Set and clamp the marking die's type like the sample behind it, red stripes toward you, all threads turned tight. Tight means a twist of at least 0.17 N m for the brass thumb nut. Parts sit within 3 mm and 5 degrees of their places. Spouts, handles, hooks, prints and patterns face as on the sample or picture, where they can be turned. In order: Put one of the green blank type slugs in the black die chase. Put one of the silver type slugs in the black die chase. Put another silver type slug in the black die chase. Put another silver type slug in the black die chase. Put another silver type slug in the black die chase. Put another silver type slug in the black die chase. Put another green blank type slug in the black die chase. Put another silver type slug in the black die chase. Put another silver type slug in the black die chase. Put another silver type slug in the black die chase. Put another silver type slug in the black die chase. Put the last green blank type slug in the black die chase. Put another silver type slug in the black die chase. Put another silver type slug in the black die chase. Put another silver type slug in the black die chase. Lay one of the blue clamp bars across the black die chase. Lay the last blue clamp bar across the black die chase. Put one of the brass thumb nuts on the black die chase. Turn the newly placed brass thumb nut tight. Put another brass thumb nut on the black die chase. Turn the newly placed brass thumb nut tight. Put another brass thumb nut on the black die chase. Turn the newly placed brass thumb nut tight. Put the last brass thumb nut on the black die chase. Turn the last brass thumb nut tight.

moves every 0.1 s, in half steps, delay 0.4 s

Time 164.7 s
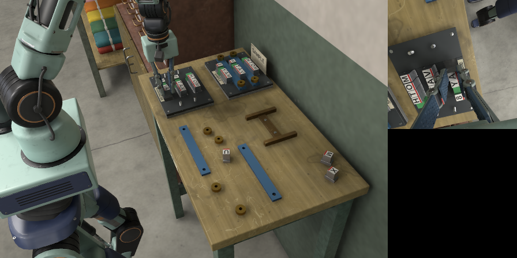C542 R462675495500600500406500467020e448538441

hold
R500500500500500500510
hold
hold
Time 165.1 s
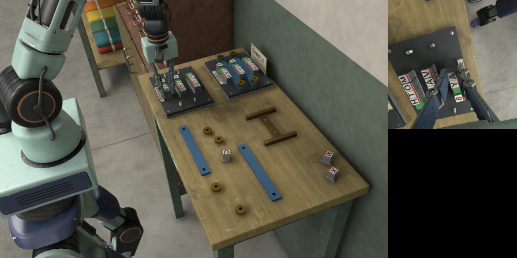C542 R462676495500600500406500467020e448539441

hold
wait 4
R500494500
R500484500
R503474497
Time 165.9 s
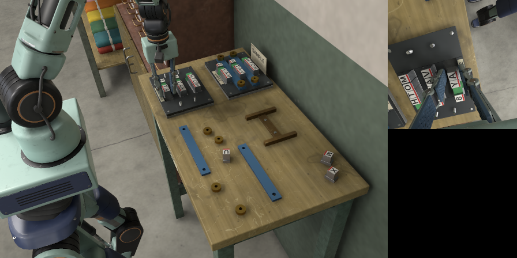C542 R462676495500600500406500467030e448539441

R512468491500502500500
R528474479500506500500
R549488465502512500500
R566498451502518501500
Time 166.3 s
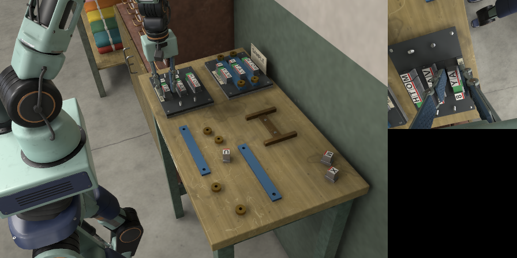C542 R462674495500600500406500467030e448538440

R580500441502522501500
R589500437502522501500
R589500435502522501500
R591500434504522499500
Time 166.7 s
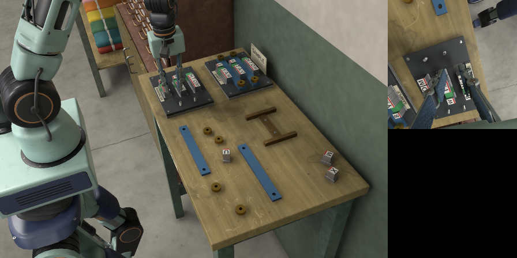C542 R470669489500600501404500473030e447535435

R589500435504522499500
R590500432502524500500
R591500434502524500500
R589502437501522498500
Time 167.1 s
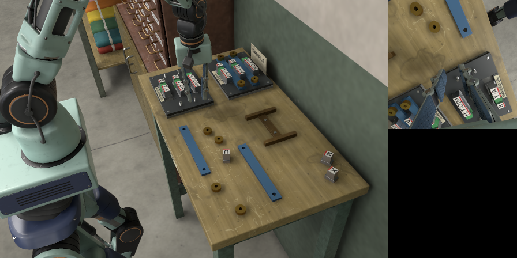C542 R491669473499600504400500492030e455536423

R591502434501522498500
R589500435502522500500
R591500434504524499500
R591500434503524497500
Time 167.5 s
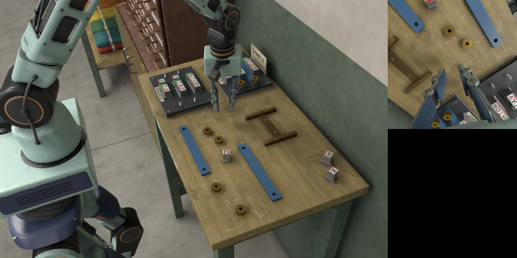C542 R509669460500600506400499508030e459538416

R591500434501522498500
R590500432501522498500
R590502432503524497500
R589502435503524497500
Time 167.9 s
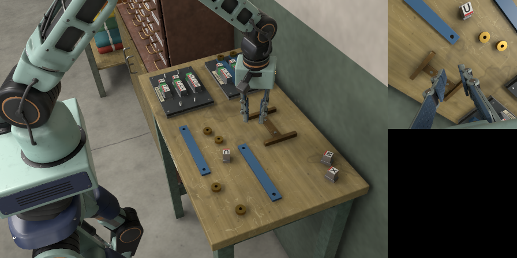C542 R528669445501600508403499525030e466544409

R589502437501522498500
R586506438501520498500
R575514446501518498500
R559518456501516498500
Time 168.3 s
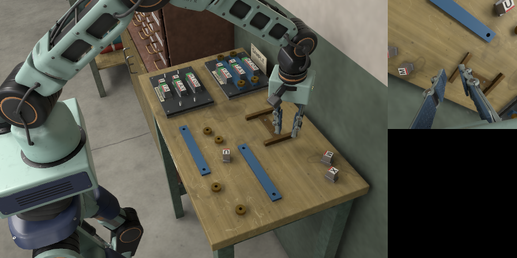C542 R548669430504600509409499541030e474552403

R540516471501510498500
R521510485500506498500
R507504496
R500500502500500498500
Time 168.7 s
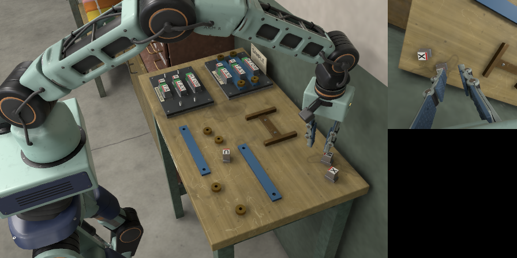C542 R567672416505599510417499556030e483567398

hold
R500500500
R500504500
R498510500
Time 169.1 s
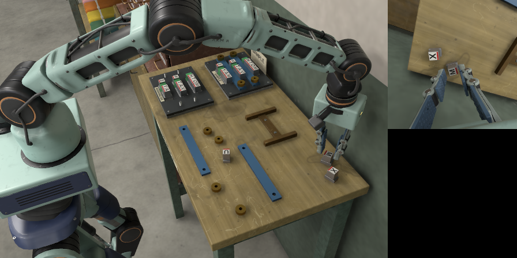C542 R569673414506599510418500558030e485570397

R498516499
R498520500
R500520500
R500516500
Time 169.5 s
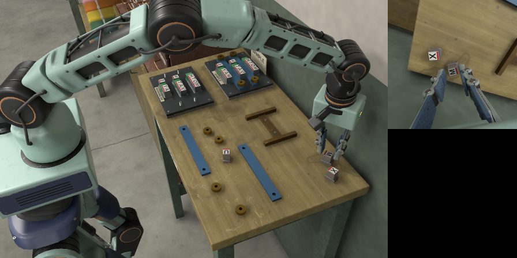C542 R569674414507599510418500558030e485570397

R500508500
hold
R500500500
hold
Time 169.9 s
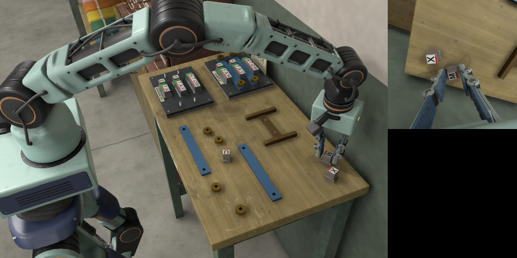C542 R569678414507599510418500558030e485571397

hold
R500500500500500500485
hold
hold
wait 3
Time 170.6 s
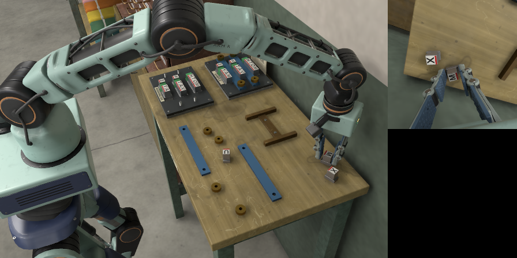C542 R569678414507599510418500557028e486572397

R500492500
R500480500
R496462501
R491444504500498500500
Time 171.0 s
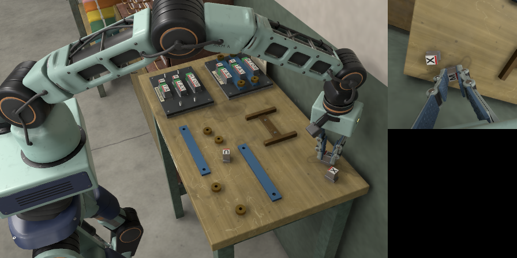C542 R569678414507599510418500557020e486572397

R479442515500494500500
R460458529500490500500
R439478544500484500500e467446500
R421492555500480502500
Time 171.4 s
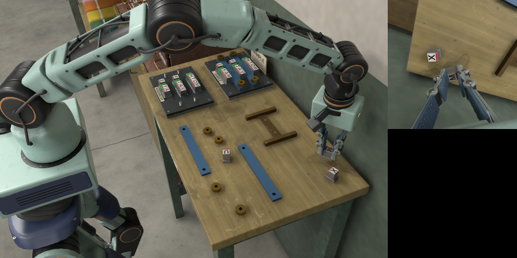C542 R569673414507599510418500557020e484569397

R412498561500478502500
R411498563500476502500
R410498561500476502500
R408500562500478502500
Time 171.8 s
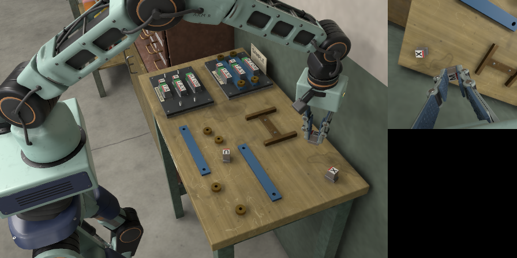C542 R556665423506599511412501548020e476555398

R408500562500478502500
R410500561500476502500
R411500563500476502500
R411498563500476500500
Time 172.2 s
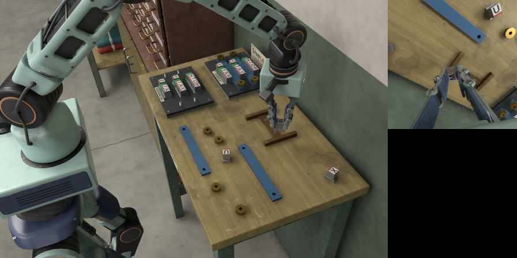C542 R539665436505599512406500533020e469547401

R411498563500478500500
R410500561500478502500
R408500562500476502500
R410500561500476502500
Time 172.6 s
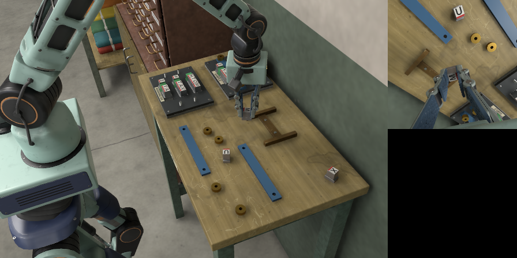C542 R516665452502599512401501514020e460538407

R410498561500478502500
R409500564500476500500
R411500563500476500500
R411500563500476502500
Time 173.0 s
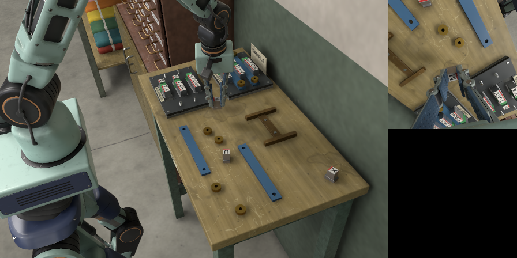C542 R499665464500599512400501498020e455534411

R417502558500480502500
R430508548500482500500
R445518536500486502500
R466530523500492502500
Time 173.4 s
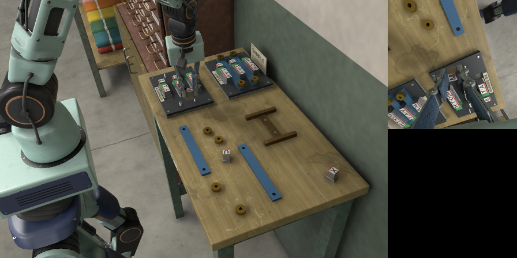C542 R479665478498599512402501481020e449531418

R484534512
R495526503500498500500
R500514500
hold
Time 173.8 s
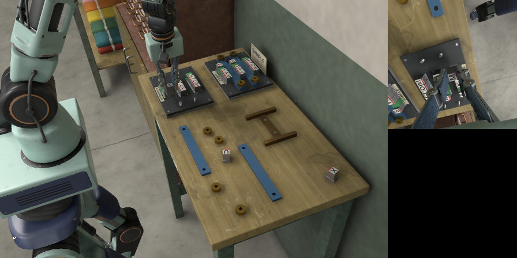C542 R464669488496599511405500468020e447533427

hold
R500500500
hold
R500502502
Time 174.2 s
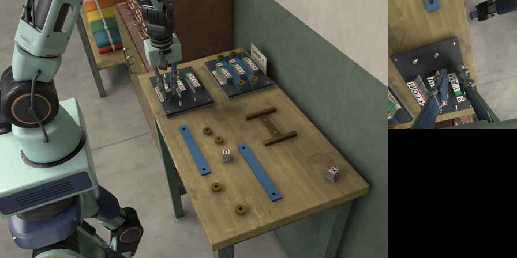C542 R464673489496599511405500467020e449534430

R499504504500498500500
R499506504
R499508502
R500510500
R500510500
R500508500
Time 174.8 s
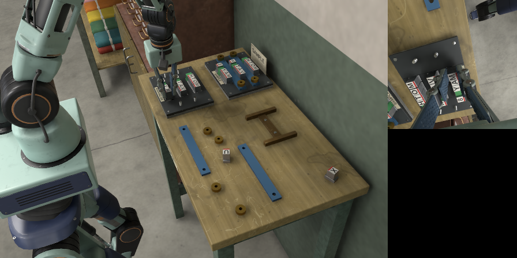C542 R464673489496599511406500467020e450535430

R500506500
hold
hold
hold
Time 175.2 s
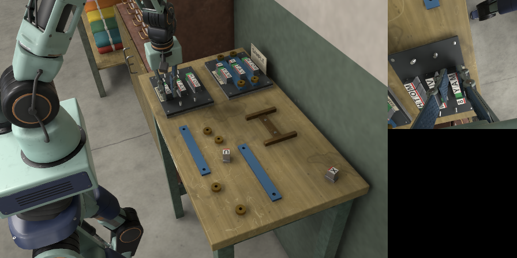C542 R464676490496599511406500467020e451536431

R500500500500500500514
hold
hold
hold
R500494500
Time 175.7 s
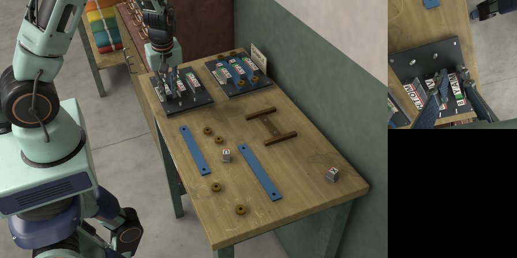C542 R464676490496599511406500467020e451536432

R500482500
R500474494
R504470484
R513476468
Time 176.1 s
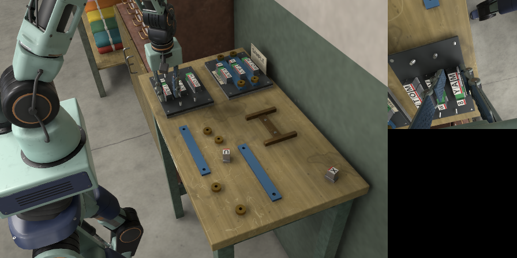C542 R464676490496599511406500467034e451536432

R521488443498500499500
R528496421496500499500
R534500405496500499500
R538500396496500499500
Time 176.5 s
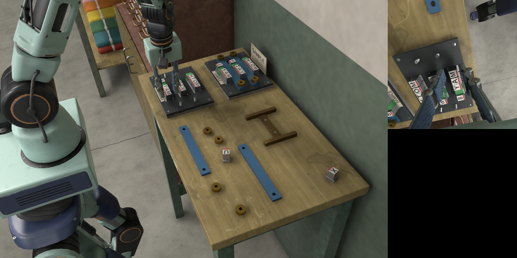C542 R464670487496599511406500467034e448533428

R538500394493500498500
R536500396493502498500
R538500394493502498500
R540500395
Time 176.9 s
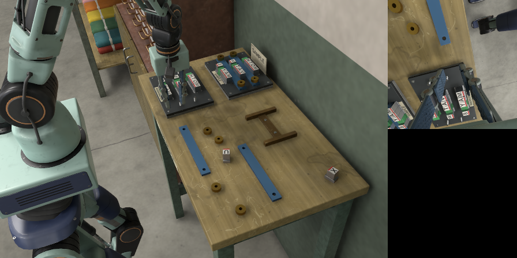C542 R471669469497600509406500467034e447530419

R538502394494500500500
R535506401493500498500
R532512414493500498500
R526516430
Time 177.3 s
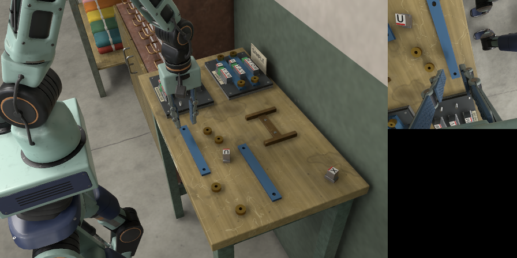C542 R479669446499600505405500467034e444528408

R518516454
R508512475498500499500
hold
hold
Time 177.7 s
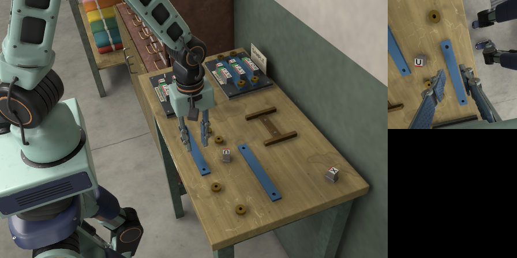C542 R487672423499600501405500467034e445529398

hold
hold
R500508498
R501516498
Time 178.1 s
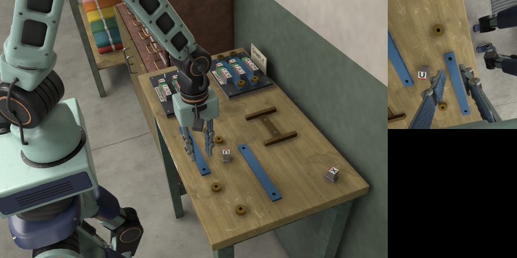C542 R488673420500600500405500467034e447529397

R500524498500498500500
R500528500
R500528500
R500526500
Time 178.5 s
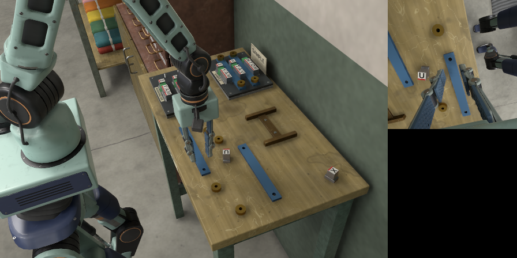C542 R488675420500600500405500468034e447530398

R500520500
R500512500
hold
hold
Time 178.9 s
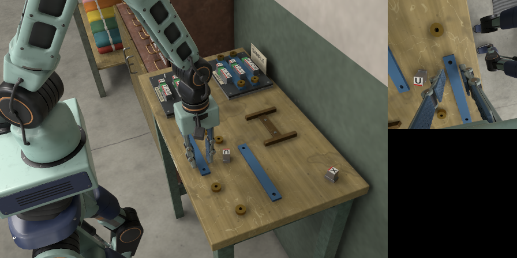C542 R488681420500600500406500467034e453533399

hold
R500500500500500500483
hold
hold
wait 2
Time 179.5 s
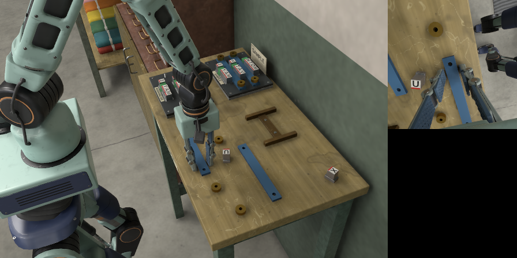C542 R488683420500600500406500467034e455534399

hold
R500492500
R500480500
R500460500
